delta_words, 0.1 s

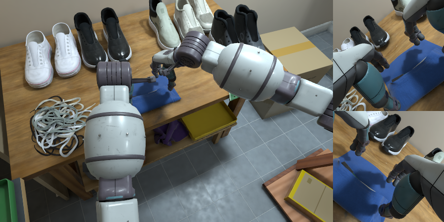R 0 673 602, 0 100 0, -58 0 81, 64, tips 21 15 153, 30 100 155, 6 101 154. L -138 665 520, 0 100 -1, 26 -1 -96, 92, tips 21 -2 153, 30 -114 155, 6 -114 155. Base. Camera 1495, 1 83 56, 100 -1 0

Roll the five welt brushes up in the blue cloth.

R left 2 up 1 away 6 tipaway 0 open 1t500500500i500501499m501500500 L right 3 up 2 near 1 close 1t500500500i500500500m500500500
